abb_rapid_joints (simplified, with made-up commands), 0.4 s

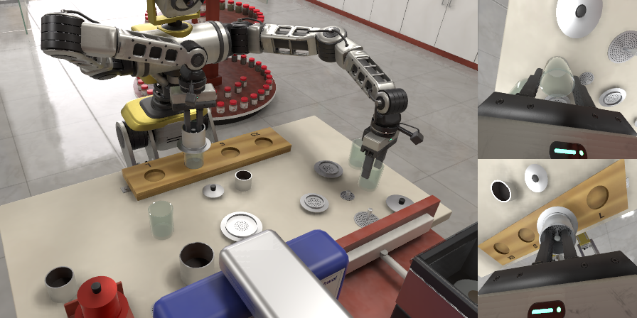R joints 126 27 -108 127 -64 72 -75, 292 -65 141, 0 0 -100, -26 -97 0, 19. L joints 101 36 -117 52 -70 80 -153, 582 338 60, 0 0 -100, 26 -97 0, 57. Torso joints 321. Base. Camera 1175 -475 737, -69 44 -58, 51 86 4
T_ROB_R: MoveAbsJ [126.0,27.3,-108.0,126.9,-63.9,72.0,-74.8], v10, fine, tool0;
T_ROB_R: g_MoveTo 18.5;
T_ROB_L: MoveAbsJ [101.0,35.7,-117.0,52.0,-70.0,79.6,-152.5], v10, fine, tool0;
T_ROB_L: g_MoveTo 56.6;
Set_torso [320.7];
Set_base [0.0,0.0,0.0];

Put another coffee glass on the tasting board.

T_ROB_R: MoveAbsJ [126.4,27.5,-107.5,126.7,-63.2,72.6,-75.1], v20, fine, tool0;
T_ROB_R: g_MoveTo 25.4;
T_ROB_L: MoveAbsJ [101.5,35.8,-116.9,52.5,-70.1,80.0,-152.2], v10, fine, tool0;
T_ROB_L: g_MoveTo 46.4;
